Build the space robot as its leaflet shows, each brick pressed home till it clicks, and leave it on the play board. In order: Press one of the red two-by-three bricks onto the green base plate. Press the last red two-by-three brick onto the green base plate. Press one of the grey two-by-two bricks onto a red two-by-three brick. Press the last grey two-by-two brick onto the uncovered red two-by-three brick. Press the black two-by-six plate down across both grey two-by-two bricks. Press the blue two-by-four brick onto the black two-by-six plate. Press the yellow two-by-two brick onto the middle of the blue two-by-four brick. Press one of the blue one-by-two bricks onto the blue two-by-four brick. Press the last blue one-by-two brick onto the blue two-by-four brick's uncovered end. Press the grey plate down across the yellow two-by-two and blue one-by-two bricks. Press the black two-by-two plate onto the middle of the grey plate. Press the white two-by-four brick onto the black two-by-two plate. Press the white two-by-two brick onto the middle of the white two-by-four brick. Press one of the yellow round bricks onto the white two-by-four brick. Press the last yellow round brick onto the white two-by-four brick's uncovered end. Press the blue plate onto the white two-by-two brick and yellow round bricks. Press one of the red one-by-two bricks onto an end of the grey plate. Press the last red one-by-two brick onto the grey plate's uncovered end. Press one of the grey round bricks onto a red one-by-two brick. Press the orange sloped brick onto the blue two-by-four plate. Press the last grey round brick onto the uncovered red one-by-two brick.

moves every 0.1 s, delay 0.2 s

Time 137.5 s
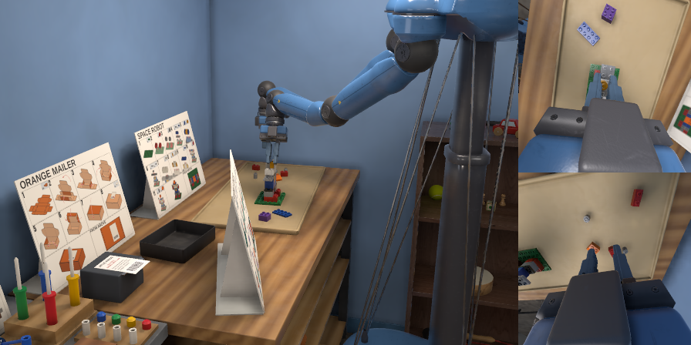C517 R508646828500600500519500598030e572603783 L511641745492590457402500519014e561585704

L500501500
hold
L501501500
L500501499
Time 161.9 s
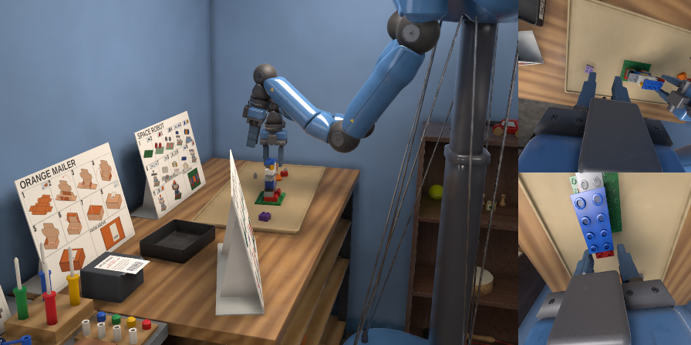C517 R513648768499600500402499519043e590607754 L493615712482598511520492598030e562598668

R509513543500494500500
R511519550500494500500
R511519553501493500500
R511520554501492500500
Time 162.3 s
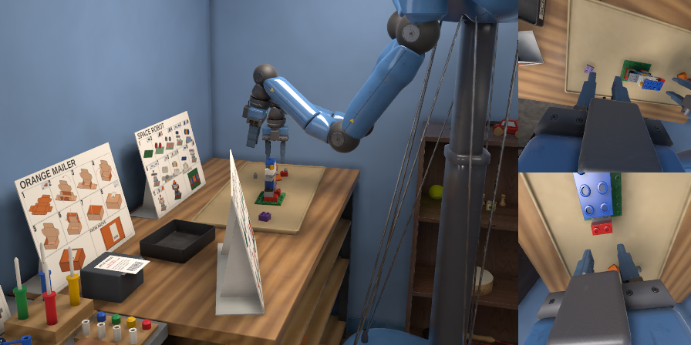C517 R516649783500600500401500512043e591607759 L493615712482598512520492598030e562598668

R511520553500492500500
R511520553501493500500
R511519552501493500500
R510516546501494500500
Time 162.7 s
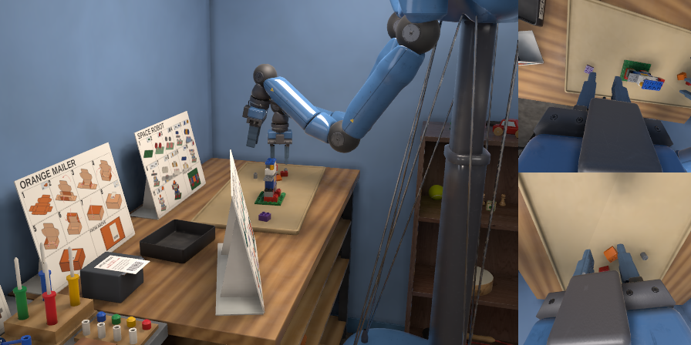C517 R521657803500600499400500501043e591606765 L493615712482598511520492598030e562598668

R508514538501495501500
R505510526501496501500
R503505515501498500500
R501501506
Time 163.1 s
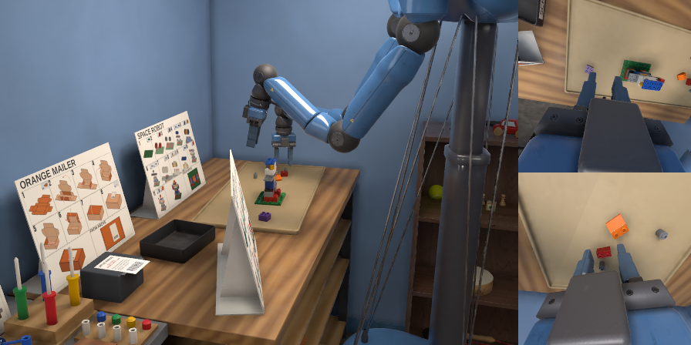C517 R526666825500600500400500491043e588602776 L493615712482598511520492598030e562598668

R500500502
R500500500500500500500
hold
R500501500
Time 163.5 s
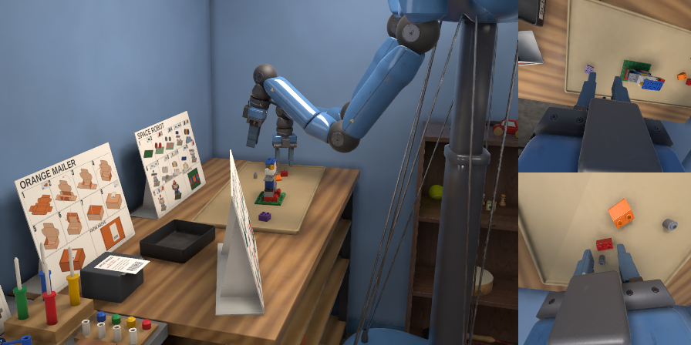C517 R526667828500600500400500490043e588602777 L493615712482598511520492598030e562598668

R500510500
R500518500500501500500
R501519499
R501516499
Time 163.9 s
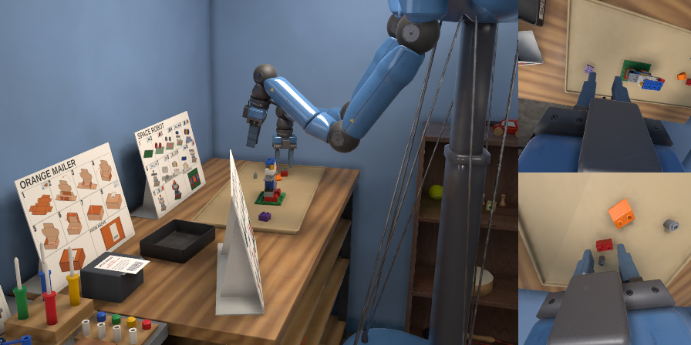C517 R526670828500600500400500490043e587601777 L493615712482598511520492598030e562598668

R500509500
hold
hold
R501500499500500500460
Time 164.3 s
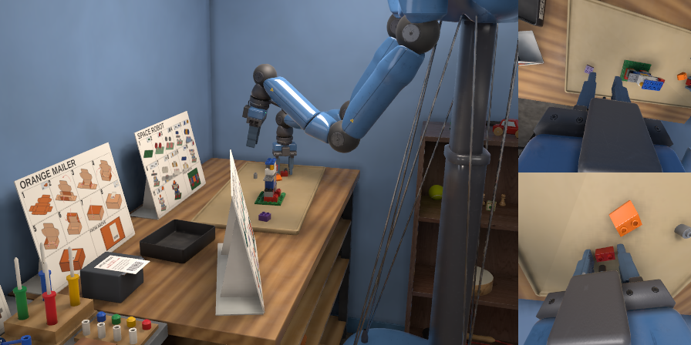C517 R526675828500600500400500491043e586601778 L493615712482598511520492598030e562598668

R501500499500500500460
R500499500500500500460
hold
R500500500500500500461
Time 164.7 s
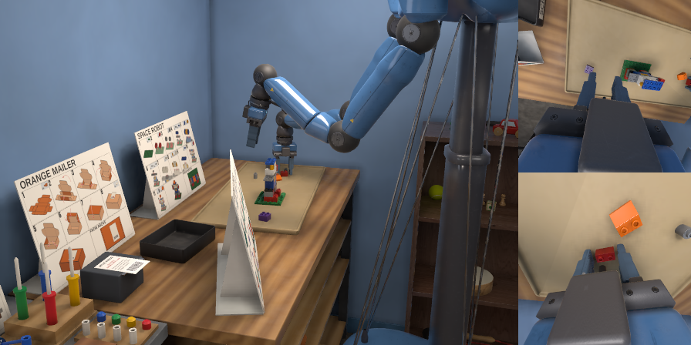C517 R526675827500600500400500491043e587601777 L493615712482598511520492598030e562598668

hold
hold
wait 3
R500491499500502500500 L499500493500500501500
R499481496500505500500 L496500485500500502500
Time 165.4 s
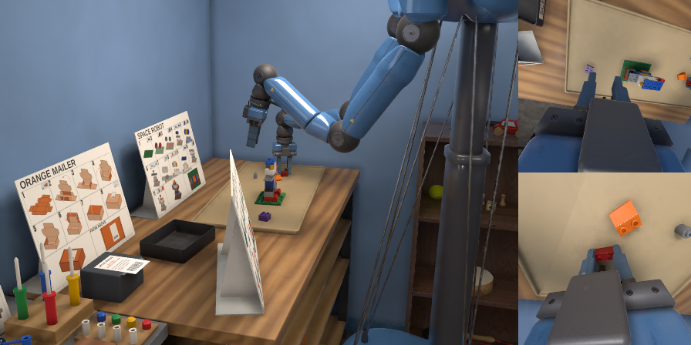C517 R526675828500600500400500491030e586601777 L493615712482598511520492598030e562598668

R497477485500516500500 L493499472500500503500
R495477473500529500500 L491499462500500503500
R493476463500540500500 L492500462499499502500
R492475457500546500500 L493499468499499502500
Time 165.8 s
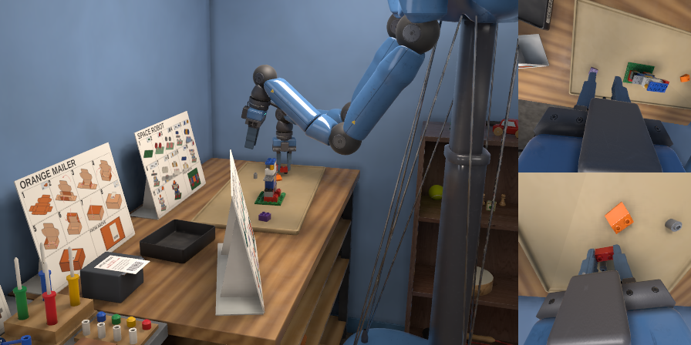C517 R525668823500600500400500509030e589603773 L491615703479597511520493598030e563601663

R492474456499548500500 L495500478499500502500
R491474457499549500500 L497500487
R491474457499549500500 L499499494
R491474456499549500500
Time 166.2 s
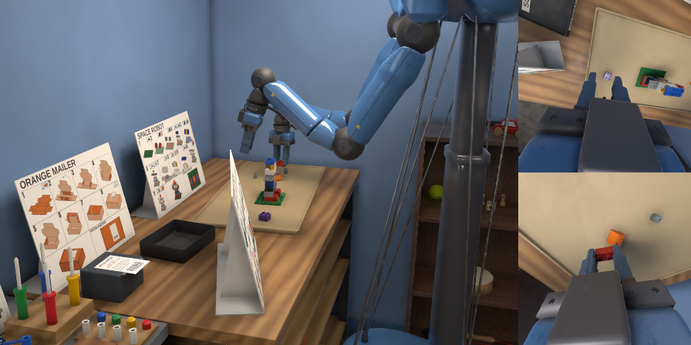C517 R522656805499600501430499571030e591606765 L488616691476596510520494598030e564602659

R491474456499549500500
R491473456499550500500
R490473456499549503500
R489473456499549508500
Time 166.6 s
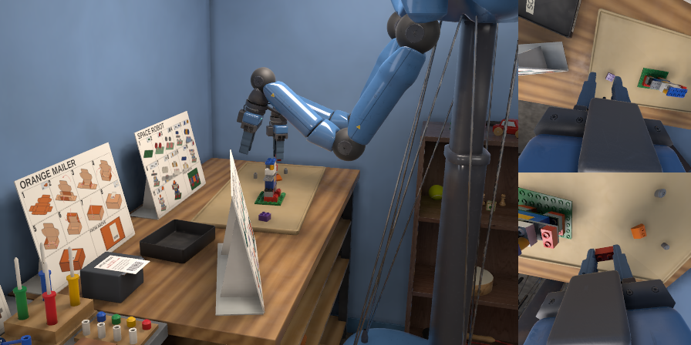C517 R517645786499600501497499600030e590607759 L488615690476596510520495598030e564602659

R489474456497549511500
R489473456494549511500
R488473456492549511500
R488473457489548510500
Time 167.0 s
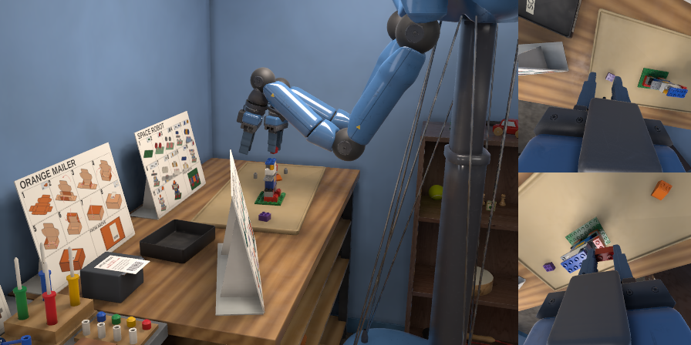C517 R513633766488599502566506575030e591608753 L488615690476596510520495598030e564602659

R489478457488546508500
R491488460488543503500
R494506468490535496500
R499533481495522487500 L500500500
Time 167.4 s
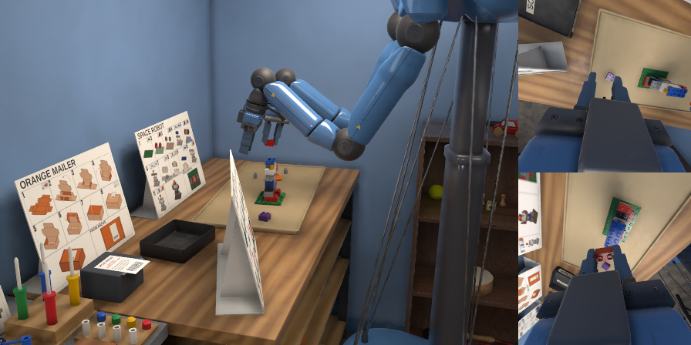C517 R508623749476597501595523520030e590607749 L488615690476596510520495598030e564602659

R503550492499511483500
R504552498500504486500
R502543500500501492500
R501528500500500497500
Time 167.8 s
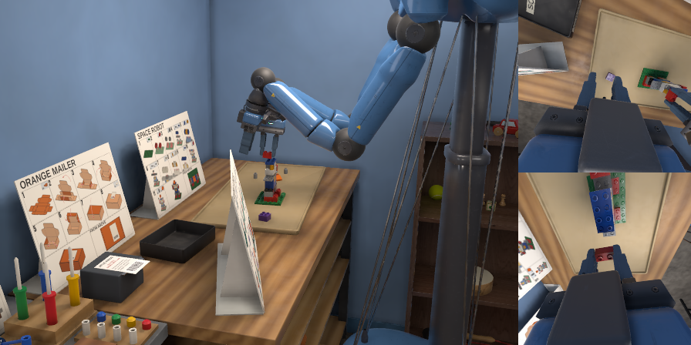C517 R507638740495600500598505481030e585606746 L488615690476596510520495598030e564602659

R501515500
R501506500
hold
hold
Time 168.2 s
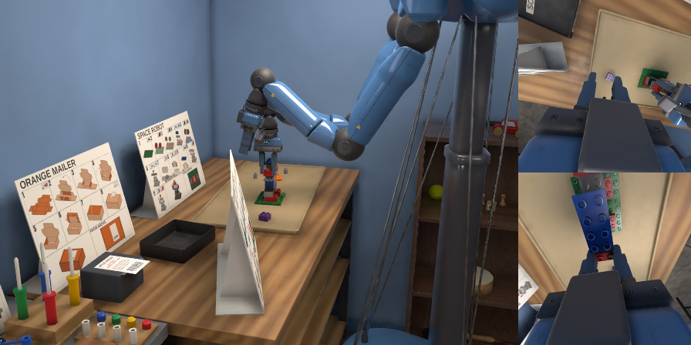C517 R508649740500600500598500481030e586606746 L488615690476596510520495598030e564602659

R500500500
R500501500
R500502500
hold
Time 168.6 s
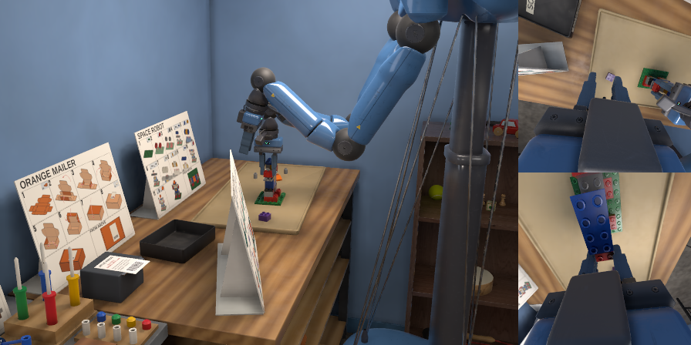C517 R508649740500600500598500481030e586606746 L488615690476596510520495598030e564602659

R501501500
R501502500
R500504500
R500506500
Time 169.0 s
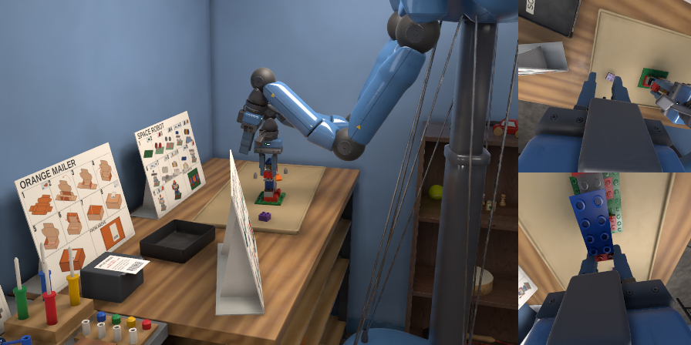C517 R508650740500600500598500481030e586606746 L488615690476596510520495598030e564602659

R500505500
hold
hold
R500502500
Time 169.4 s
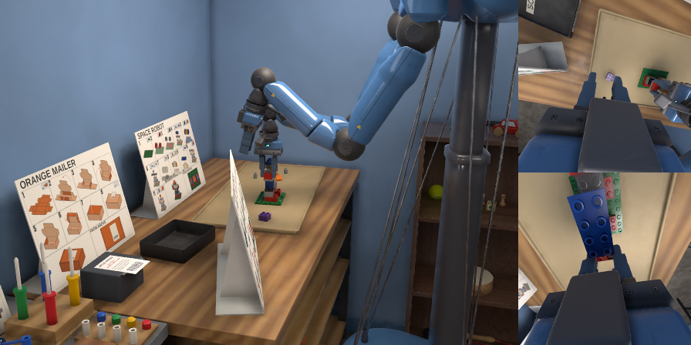C517 R508651740500600500598500481030e586606746 L488615690476596510520495598030e564602659

R500501500500500500513
R500500500
hold
hold
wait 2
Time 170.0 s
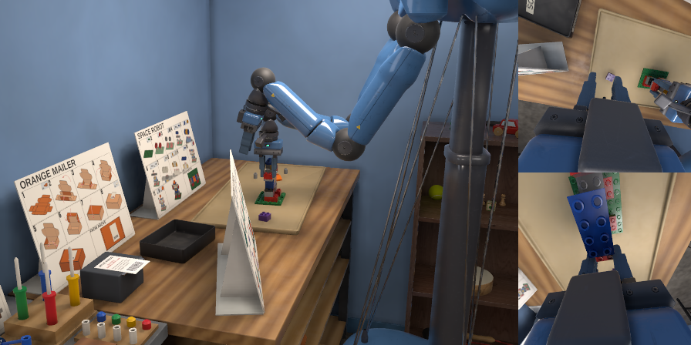C517 R508651740500600500598500481035e586606746 L488615690476596510520495598030e564602659

R500498500
R500490500
R500479501
R500463506500500504500
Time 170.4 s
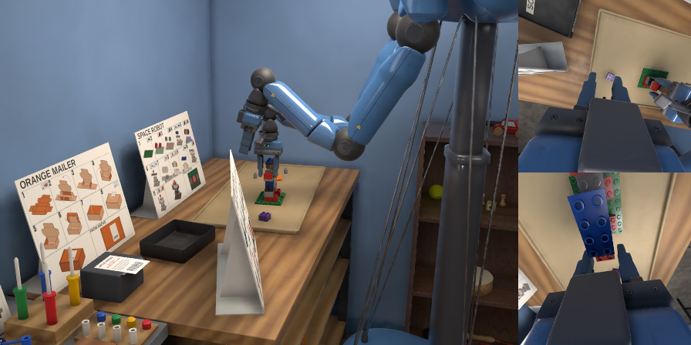C517 R508650740500600500598500481043e586606746 L488615690476596510520495598030e564602659

R501453513500500509500
R504460530500500510500
R508474547501500509485
R511488557502500506500
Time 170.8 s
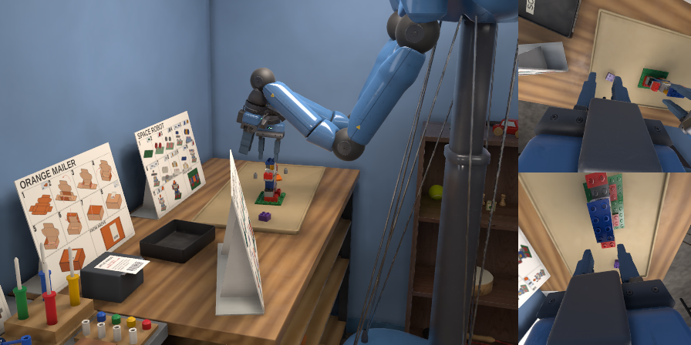C517 R508632747489599500598511481043e588607748 L488615690476596510520495598030e564602659

R512498560503499502500
R513507561503499497500
R513512560502500494500
R513518557500500492500
